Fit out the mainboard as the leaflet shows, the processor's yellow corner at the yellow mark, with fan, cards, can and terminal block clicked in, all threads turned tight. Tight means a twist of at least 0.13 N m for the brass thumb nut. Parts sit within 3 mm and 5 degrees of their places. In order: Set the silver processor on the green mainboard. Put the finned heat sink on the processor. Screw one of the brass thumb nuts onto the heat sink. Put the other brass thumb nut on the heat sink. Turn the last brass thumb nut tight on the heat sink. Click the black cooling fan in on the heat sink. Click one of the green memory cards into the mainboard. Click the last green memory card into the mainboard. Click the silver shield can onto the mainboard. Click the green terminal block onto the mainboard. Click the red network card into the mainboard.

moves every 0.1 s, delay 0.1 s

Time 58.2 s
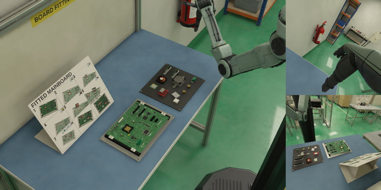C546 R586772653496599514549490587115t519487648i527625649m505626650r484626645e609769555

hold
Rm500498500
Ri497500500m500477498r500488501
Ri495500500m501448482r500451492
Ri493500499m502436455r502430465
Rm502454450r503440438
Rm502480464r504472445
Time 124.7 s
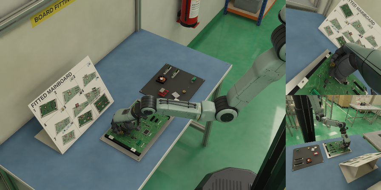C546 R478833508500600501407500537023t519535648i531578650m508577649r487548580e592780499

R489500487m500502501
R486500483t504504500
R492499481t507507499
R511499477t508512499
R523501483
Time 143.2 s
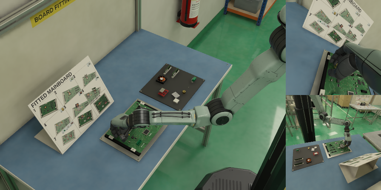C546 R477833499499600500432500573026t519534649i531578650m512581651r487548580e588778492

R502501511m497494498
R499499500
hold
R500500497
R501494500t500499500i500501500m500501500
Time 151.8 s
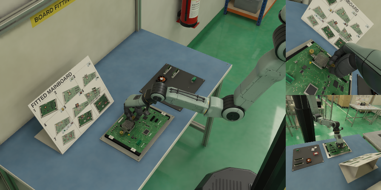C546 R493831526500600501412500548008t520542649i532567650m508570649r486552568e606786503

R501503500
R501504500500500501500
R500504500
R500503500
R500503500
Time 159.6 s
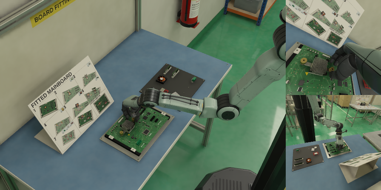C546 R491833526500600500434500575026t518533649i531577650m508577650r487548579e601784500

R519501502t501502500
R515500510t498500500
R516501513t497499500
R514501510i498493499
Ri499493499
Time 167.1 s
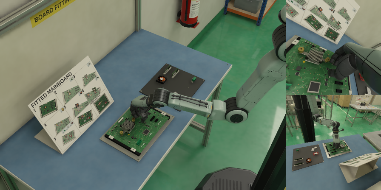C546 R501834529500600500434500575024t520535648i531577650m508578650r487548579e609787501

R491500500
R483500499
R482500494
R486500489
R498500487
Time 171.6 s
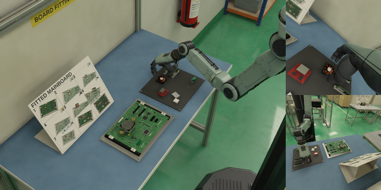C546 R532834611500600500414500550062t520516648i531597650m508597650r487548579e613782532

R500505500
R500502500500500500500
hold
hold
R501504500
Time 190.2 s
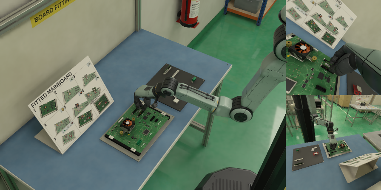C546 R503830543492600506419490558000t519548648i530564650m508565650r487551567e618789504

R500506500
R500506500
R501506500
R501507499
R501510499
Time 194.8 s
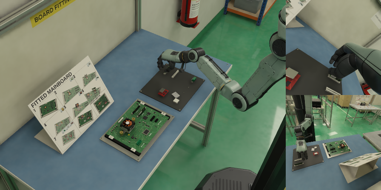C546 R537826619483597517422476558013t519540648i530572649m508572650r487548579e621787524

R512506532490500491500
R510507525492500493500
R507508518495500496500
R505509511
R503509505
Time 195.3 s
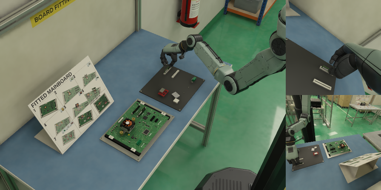C546 R542831631493600504420492559013t519540648i530572649m508572650r487548579e616780539

R501506502500501500500
hold
hold
hold
R500505499
R500510499
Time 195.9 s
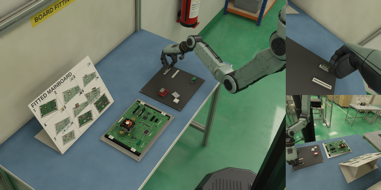C546 R543833632493600505420492560013t519540648i530572649m508572650r487548579e615780540

R500512499
R500510500
R500509500
R500506500
R500503500
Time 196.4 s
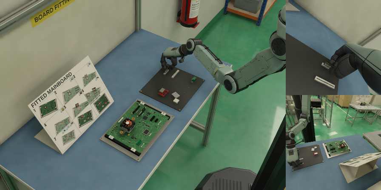C546 R543838631493600504420492560013t519540648i530572649m508572650r487548579e615780540

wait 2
R500500500t500501500m501499500
Rt500504500i500497500m501496500
hold
Rt500504500i500497500m500495500
Rt500504500i500496500m500495500
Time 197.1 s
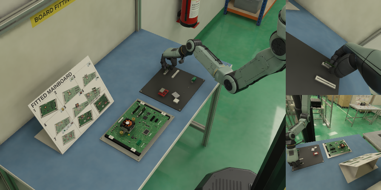C546 R543839631493600504420492560007t519543648i530570650m509568650r487548579e615780540

Rm500495500
Rt500499500i500496500m499500500
Ri500496500
Ri500496500
Rt500505499i500500499m500497499
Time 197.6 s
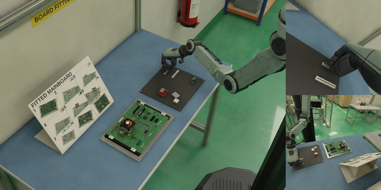C546 R542839631493600505420492560003t519544649i531565650m508566650r487548579e615780540

Rt501512496i499497498m500493497r500501497
Rt502519494i498494497m500490496r500500496
R500498499t502519493i498492497m499490495
R499488498501500500500t502517494r500500497
R497478494502500501500m499489495r500500497
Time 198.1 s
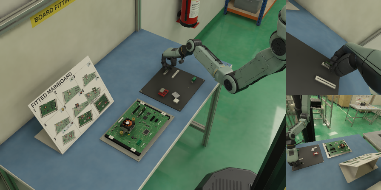C546 R542838631493600505420492560000t519547648i530564649m508565650r487548576e616780539

R492475483505500504500m499490495r500500497
R486479470509500507500r500501497
R482484463512500509500r500501497
R481489461513500511500
R479492458509500510500r500501497
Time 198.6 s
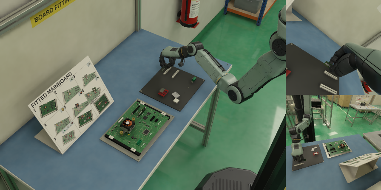C546 R535826619482596520423474558000t520547648i530565649m507564649r487549571e622788521

R477493455504499508500
R474494455500499505500
R474496455498499503500r500502499
R474497455497499502500
R474498455496499502500
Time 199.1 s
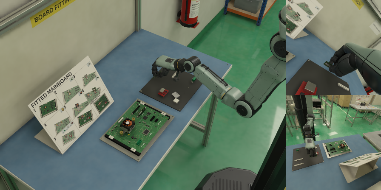C546 R522823595472593524425463556000t520547648i530565649m507564649r487551568e626790509

R474498455496499502500
R475500455496499502500
R474501456495499499500
R473501457494499496500
R473502459493499491500
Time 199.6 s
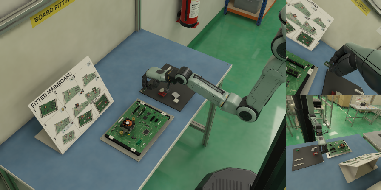C546 R508823570472594517425467558000t520547648i530565649m507564649r487552568e624790506

R476503463492499487500
R479503468493500487500
R482504473495500489500
R487505479497499493500
R491506485498499496500
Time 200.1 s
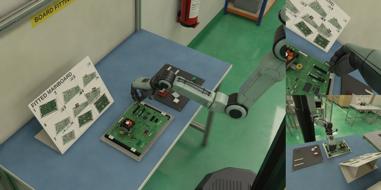C546 R497825551491599506421489560000t520547648i530565649m507564649r487552568e609787507

R495508492
R497508497
R499505499
hold
R501500500
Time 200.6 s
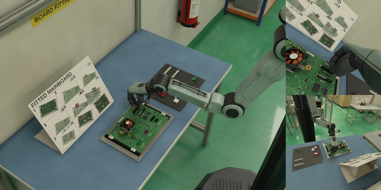C546 R495829548494600505420492560000t520547648i530565649m507564649r487552568e607786507

Rt501516494
hold
hold
R500502500499496499500
R499505500499493498500
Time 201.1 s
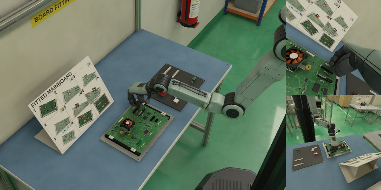C546 R495829548494600504419493558000t519547648i530565649m507564649r487552568e608786507

R499506501499495499500
R500506500
R501506500
R500506500
R500506500
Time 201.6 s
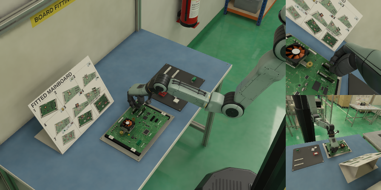C546 R495832548495600503416494554000t519547648i530565649m507564649r487552568e608786508

R501507499
R502509499
R502511499
R502513499
R502515498
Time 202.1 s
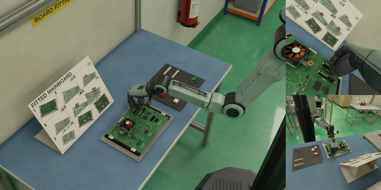C546 R496834548494600503416493554000t519547648i530565649m507564649r487552568e608786508

R501513499
Rt503517494
R501507500
R500503500
R500500500
R500497500
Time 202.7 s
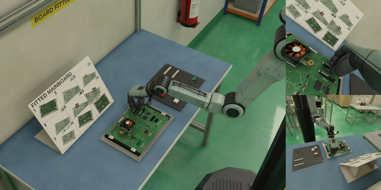C546 R495834548495600503416494554000t519547648i530564649m507564649r487552568e608787508

R500497500
hold
hold
Rt501509497i499496499m500495498
Rt500499500i500499500m500499500
Ri500501500m500501500
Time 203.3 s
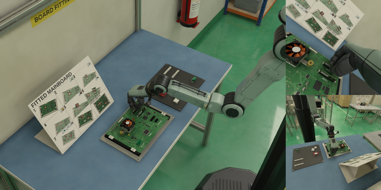C546 R495834548495600503416494554000t519547648i530565650m508564650r487552568e608786508

hold
Rt500500499i500501499m500501499
Ri500501500m500501500
R500500500t500497500i500504500m500504500
Rt500496500
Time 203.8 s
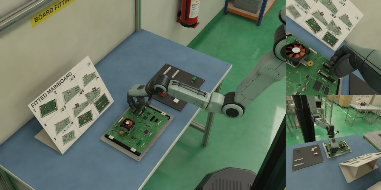C546 R495833548495600503416494554004t519544648i530567649m508567650r487552568e608786508

Rt500497500
Rt500499500i500502500m500503500r500498505
R500495500t500499501r500499506
R500485500i500502500r500499506
R502479501501500501500r500499506
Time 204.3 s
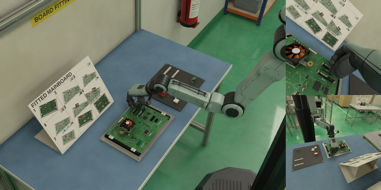C546 R495830548495600503416494554012t519541648i530571649m508572650r487551573e607786508

R505481502502500504500m501501500r500498505
R508488502502500506500r500498504
R509495503502500505500
R506499503r500500501
R503501502500500501500r500500501
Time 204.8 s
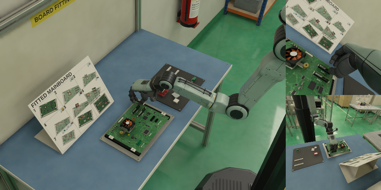C546 R499825549488599506417486554013t519540649i530572649m508572650r487548579e613788506

hold
hold
hold
Rt500498500i500503501m500499500
Rt500487503i500516504m499491493
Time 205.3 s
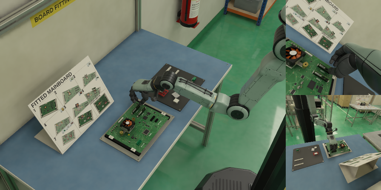C546 R499825550487599506417486554014t519540649i530573650m509572650r487548580e614788506

Rt499469503i496532504m498479471
Rt500456500i492542499m499480452
Rt501462497i493536495m500492454
Rt501475496i493521495m501500473
Rm501501490
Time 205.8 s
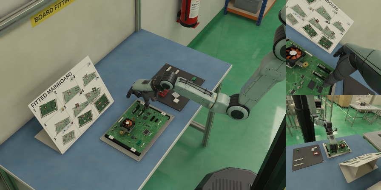C546 R499825550487599506417486554078t520491649i522623649m507552595r487548580e614788506

Rm501500495
hold
R504497502501498500500t500505502i500497501
R511491506502494501500t500509502i500494502
R519489510502490502500t500511501i500491501
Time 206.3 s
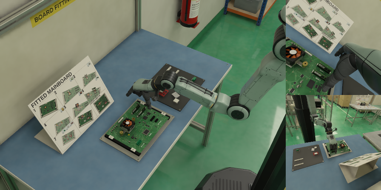C546 R500823551486599507415484550077t520491649i520622649m508552590r487548580e616789506

R526492514504487504500t500510500i500490500
R528495515506486505500t500508500i500490500
R527498514506486505500i500491500
R526500513507487505500t500503498i500490499
R525502513507487503500t500506499i500489493
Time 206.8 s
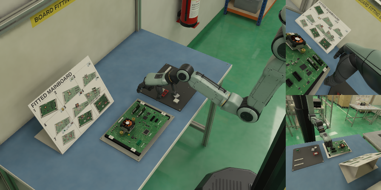C546 R514820558475596513407473525057t520503649i520605650m508552590r487548580e629791504

R525503513507486501500t500508499i500490488
R525503514507485499500t500509495i501491484
R524503514506485497500t501510488i502491487
R523504514506485496500t502511482i502491492
R523505514505485495500t502509485i501496497
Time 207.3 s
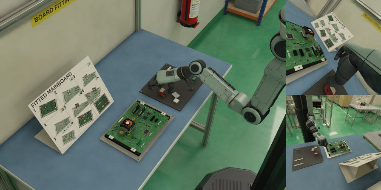C546 R528822566472594517404473494032t521519637i522588631m508552590r487548580e633791504

R523506514504486494500t501508492i500497500
R522507514503486493500t500503497i500497500
R521509513501486491500t500502499
R519509513499487490500
R517511513497488489500t500503500
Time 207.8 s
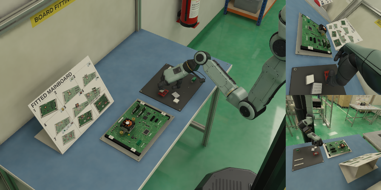C546 R540826573480597515406485468023t522526628i523583630m508552590r487548580e629790512

R516512512496488488500t500501500i500499500
R516514511495488488500t501504499i501496499m500500498r500500498
R514516510494489489500t500502500i500500501m500501500r500501500
R512518509494489491500t500502500i500498500m500500499r500501500
R509518507495490493500i500502501m500500501r500500501
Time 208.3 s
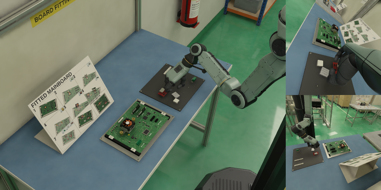C546 R549834579496600503415498448019t522529628i523581631m508553589r487549579e621786525

R505516504497493496500i500501500
R502513501499495498500
R501510500500497499500
R501507500
R500503500
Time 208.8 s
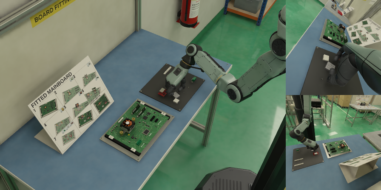C546 R550841580500600500419500441018t522530628i523582631m508552590r487549580e618784530

R500501500500500500500
hold
hold
R500503500
R500507500
R500508500
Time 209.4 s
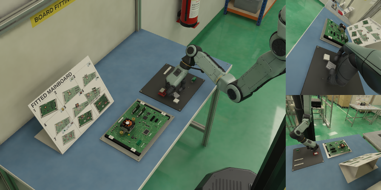C546 R550843580500600500419500441018t522530628i523582631m508552590r487549580e618784530

R500507500
R500506500
R500505500
hold
R500501500
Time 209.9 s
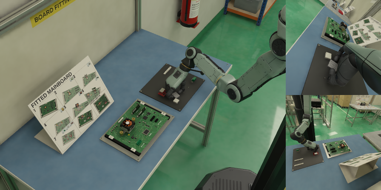C546 R550846580500600500419500441018t522530628i523582631m508552590r487549580e618784530

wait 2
R499500501500502500500
R498499503500505500500
hold
R500500501
hold
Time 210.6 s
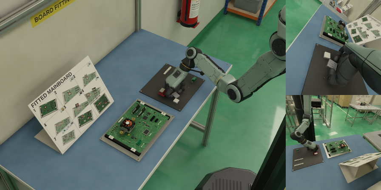C546 R550846580500600500417500444018t522530628i523582631m508552590r487549580e619785530

hold
Rt500501501i500498500
Rt500505500i500495500
hold
Ri501495500
Rt500500499i500498499
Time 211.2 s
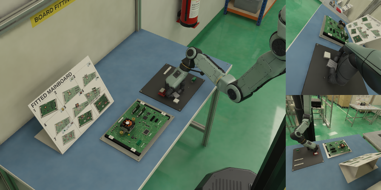C546 R550846581500600500417500444013t522533629i523579631m508552590r487549580e619785530

Rt500505498i501493497m500500497r500500497
Rt501510496i502489495m500499496r500500496
Rt501512496i502488495
R500498499500501500500t501513495i502487494m500500496r500500497
R498489496501503500500i502486494m500500496r500500497
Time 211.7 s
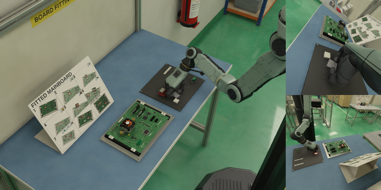C546 R550845580500600500417500445012t522533629i523577631m508552585r487549575e619785529

R495480491502506502500m500500496r500500497
R491479483504509506500m500500496r500501497
R487483473505511509500t503514494m500500496r500501497
R486488470506512511500
R486491471505513512500m500501497r500501497
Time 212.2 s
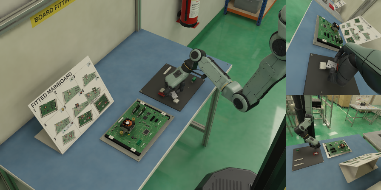C546 R544836571489599509409494460012t522533629i523577631m508552579r487550571e627790514

R486493472503513512500
R485495472502514512500
R484496470499515510500m500501498r500501498
R483496468496516508500
R482496468494516506500
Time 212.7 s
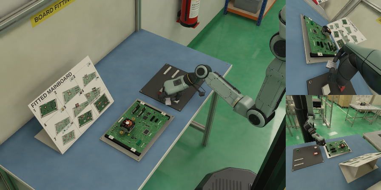C546 R534833553475596514403476490013t522533629i523577631m508554575r487551567e640792497

R482498468493516505500
R482499470493516504500
R483499471494515504500
R484499472494514503500
R485500474494513502500
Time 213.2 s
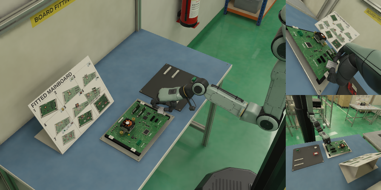C546 R526832539473596511406472518013t522533629i523577631m508554575r487551567e647791493

R484501475494512500500
R483501474493512496500
R482501474492513492500
R482501475493513490500
R482502475494512489500
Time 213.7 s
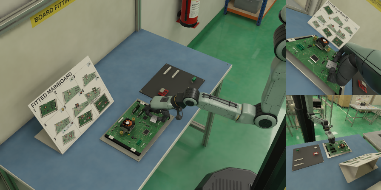C546 R517833525485599504411484544013t522533629i523577631m508554575r487551567e639792498

R483503475495511489500
R484504476497510490500
R487506480498508493500
R491507486499506496500
R496509493
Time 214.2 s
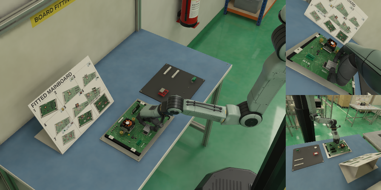C546 R510836513500600500419500559013t522533629i523577631m508554575r487551567e623791498

R499508497500501500500
hold
R500501500
hold
hold
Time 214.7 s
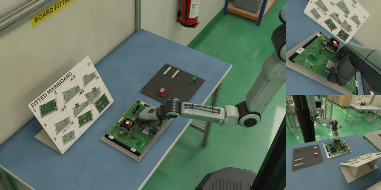C546 R510838512500600500420500560013t522533629i523577631m508554575r487551567e623790498

R500501501495500504500
R500501503490499508500
R501500503488499509500
R501499503489500509500
R501500502493500506500
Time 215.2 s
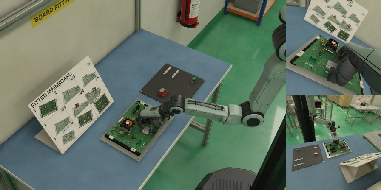C546 R510838513488598484419500559013t522533629i523577631m508554575r487551567e629791499

hold
hold
hold
R500502499498500502500
R500504499497499504500
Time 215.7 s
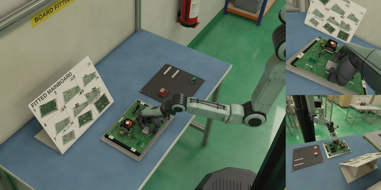C546 R509838512485597481419499559013t522533629i523577631m508554575r487551567e630791499

R501504500497500503500
R500503501
R500503500500500500500
R500504500
R500506500
